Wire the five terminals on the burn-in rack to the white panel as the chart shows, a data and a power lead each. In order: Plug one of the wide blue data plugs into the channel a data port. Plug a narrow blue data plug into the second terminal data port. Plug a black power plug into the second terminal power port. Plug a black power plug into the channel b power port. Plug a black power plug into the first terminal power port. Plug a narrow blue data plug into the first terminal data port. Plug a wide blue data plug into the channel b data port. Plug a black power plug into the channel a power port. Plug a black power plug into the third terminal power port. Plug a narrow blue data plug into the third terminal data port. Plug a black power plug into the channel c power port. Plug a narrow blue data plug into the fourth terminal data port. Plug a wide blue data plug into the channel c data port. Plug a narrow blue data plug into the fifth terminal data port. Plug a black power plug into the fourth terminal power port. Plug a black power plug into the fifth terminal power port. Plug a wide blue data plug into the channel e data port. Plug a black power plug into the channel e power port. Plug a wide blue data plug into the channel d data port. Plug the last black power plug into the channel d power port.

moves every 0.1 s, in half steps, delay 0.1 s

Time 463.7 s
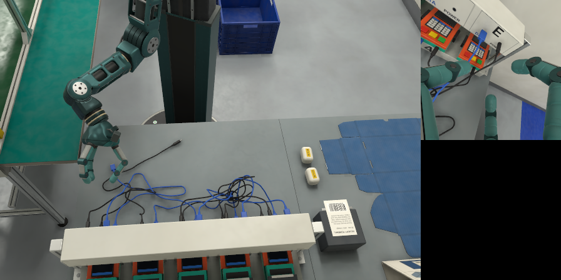C559 R430718349492547412401487502064t500461647i535520647m465520647e456685455

R505524519485528482500
R507524519487530480500
R507524519489530480500
R505524521490530482500
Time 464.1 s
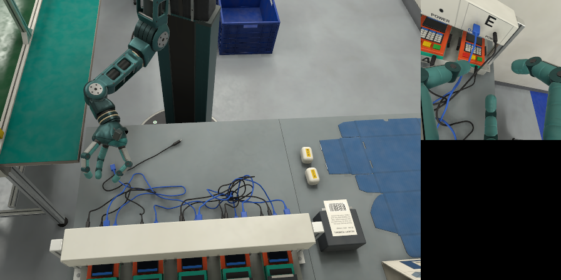C559 R431723353479541411403503524064t500460647i535520647m465520647e463687463

R505526521490532482500
R505526521492532483500
R507526521494532483500
R507526523498534484500
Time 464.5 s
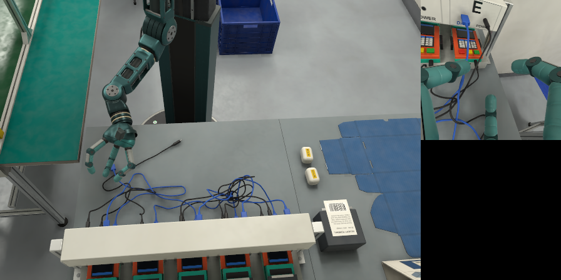C559 R432728358464539415413517545064t500460647i535520647m465520647e467687470

R507528523500534484500
R507528523502534484500
R507528523504532484500
R505528523508532485500
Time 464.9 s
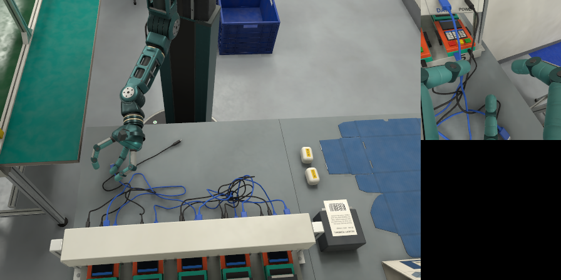C559 R433734363451544425427526563064t500460647i535520647m465520647e469687474

R505528523510532485500
R505528523515532484500
R505528523516532484500
R505526521516530484500
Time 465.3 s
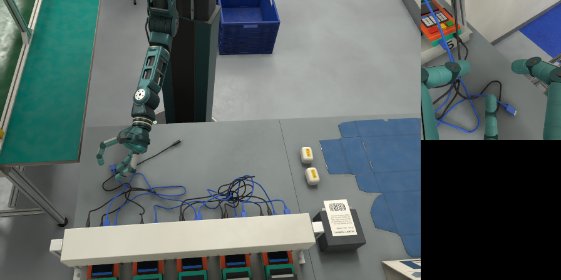C559 R433741369440557445450527582064t500460647i535520647m465520647e468687475

R505528521518528485500
R503528521520528485500
R505528521522526485500
R505528519522526485500
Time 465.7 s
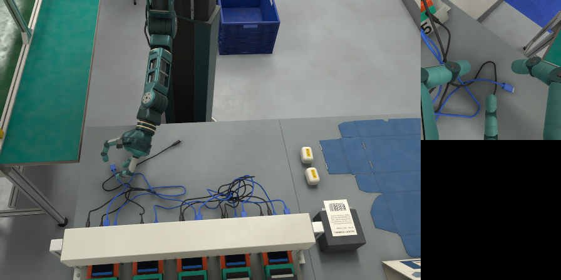C559 R434747374437571467472519594064t500460647i535520647m465520647e468687471

R503526519524526485500
R503526519525524483500
R504526517527522484500
R502528514528522486500
